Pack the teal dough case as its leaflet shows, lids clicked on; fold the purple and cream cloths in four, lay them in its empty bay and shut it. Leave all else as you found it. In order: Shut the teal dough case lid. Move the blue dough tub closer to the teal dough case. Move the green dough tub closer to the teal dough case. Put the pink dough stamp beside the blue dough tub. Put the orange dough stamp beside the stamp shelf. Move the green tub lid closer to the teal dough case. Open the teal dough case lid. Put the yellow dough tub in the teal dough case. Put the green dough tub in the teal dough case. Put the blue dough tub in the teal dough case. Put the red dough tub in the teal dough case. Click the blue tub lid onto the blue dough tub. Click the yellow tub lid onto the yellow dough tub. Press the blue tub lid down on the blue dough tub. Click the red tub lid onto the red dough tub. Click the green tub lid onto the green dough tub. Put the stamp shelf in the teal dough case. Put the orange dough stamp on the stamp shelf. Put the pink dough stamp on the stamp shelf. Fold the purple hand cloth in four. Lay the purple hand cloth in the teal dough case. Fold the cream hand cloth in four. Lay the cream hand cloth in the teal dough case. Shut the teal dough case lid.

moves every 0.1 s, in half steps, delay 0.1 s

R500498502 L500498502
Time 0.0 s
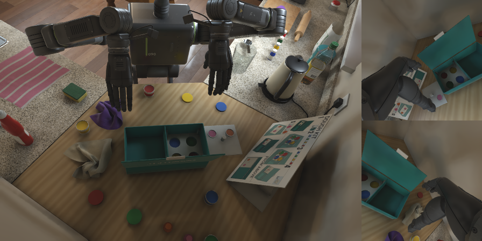C557 R479656373500600500512500401096t515488623i521606624m504606625r487607622l472604602e408644415 L546649389500600500488500599096t515512623i521394624m504394625r487393622l472396602e608630449

E500510
E499534
E499563
E499582
E499579
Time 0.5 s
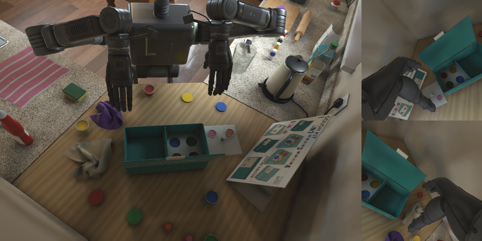C557 R479656373500600500512500401096t515488623i521606624m504606625r487607622l472604602e408644415 L546649389500600500488500599096t515512623i521394624m504394625r487393622l472396602e608630449

E499556
hold
hold
hold
hold
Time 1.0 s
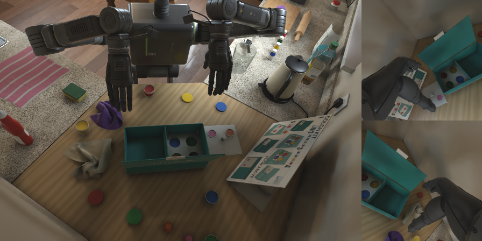C557 R479656373500600500512500401096t515488623i521606624m504606625r487607622l472604602e408644415 L546649389500600500488500599096t515512623i521394624m504394625r487393622l472396602e608630449

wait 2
R500496504
R500488504e502496498 L500488504e500506486
R500472504e504486497 L499472506e499506472
R501454504e507472495 L499454506e496498465
R501442504e508460497 L501442504e492488467
R501440504e508458499 L502440502e490482471
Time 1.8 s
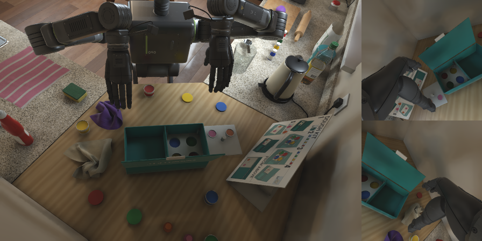C557 R478651374500600500512500401096t515488623i521606624m504606625r487607622l472604602e409642414 L546644390500600500488500599096t515512623i521394624m504394625r487393622l472396602e607630445

R500446502e506458499 L500448502e491478477
R500450502e504458499 L500452500e493474479
R500450500e502456500 L500452500e492474481
R500452500e502458500 L500452500e492476481
R500456500e502462498 L500456502e491478479
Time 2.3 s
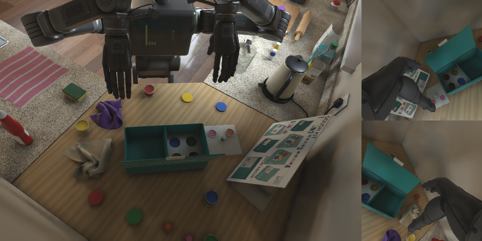C557 R479639374500600500512500401096t515488623i521606624m504606625r487607622l472604602e410631414 L546631390500600500488500599096t515512623i521394624m504394625r487393622l472396602e605625439

R500462502e500466496 L500460502e493482477
R500470502e499470496 L500470502e493490477
Le494498481
R500494504
hold
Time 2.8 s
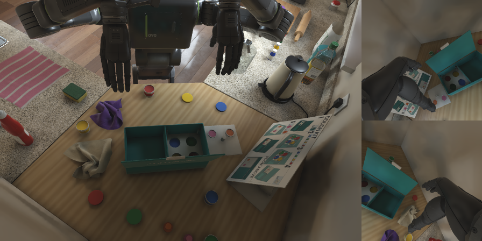C557 R479631373500600500512500401096t515488623i521606624m504606625r487607622l472604602e410624414 L546624389500600500488500599096t515512623i521394624m504394625r487393622l472396602e604621434

hold
hold
R500498500
R502502484498500500500e500498502
R502508466496500500500e498496504
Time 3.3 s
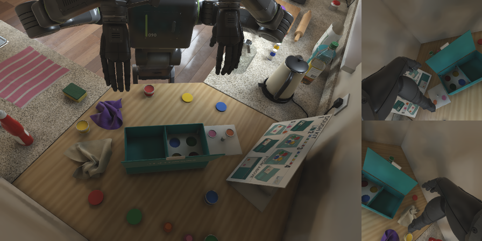C557 R478631373500600500512500401096t515488623i521606624m504606625r487607622l472604602e410624414 L546624389500600500488500599096t515512623i521394624m504394625r487393622l472396602e603622434

R501512442492500499500
R499516425488500499500
R500520415488500499500
R501520413486500498500
R503520414486500498500
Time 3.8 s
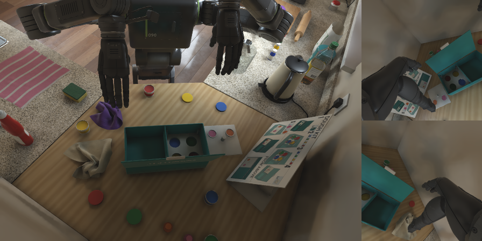C557 R479634359501600494512494401096t515488623i521606624m504606625r487607622l472604602e411625412 L546624389500600500488500599096t515512623i521394624m504394625r487393622l472396602e603622434

R502520416486500498500
R503520414488500499500
R501520411488500499500
R501520411486500498500
R501520413486500498500
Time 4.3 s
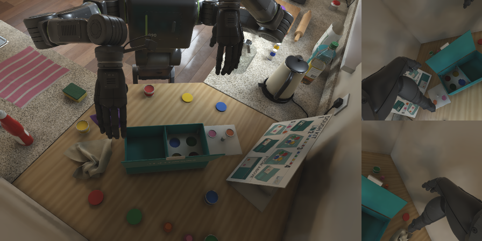C557 R479640337502599485513485402096t515488623i521606624m504606625r487607622l472604602e416630408 L546624389500600500488500599096t515512623i521394624m504394625r487393622l472396602e603622434

R503520414486500498500
R503518414486500498500
R503518414486500498500
R501520413486500498500
R501520413486500498500
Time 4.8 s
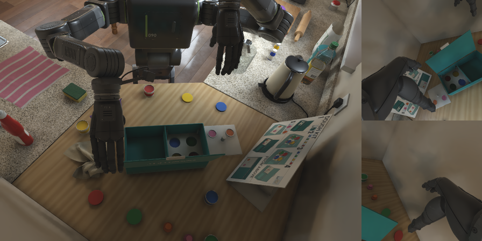C557 R479645316503597475512475404096t515488623i521606624m504606625r487607622l472604602e424634404 L546624389500600500488500599096t515512623i521394624m504394625r487393622l472396602e603622434

R502520416486502498500
R503514430488502499500
R502510448
R499504472494500497500
hold
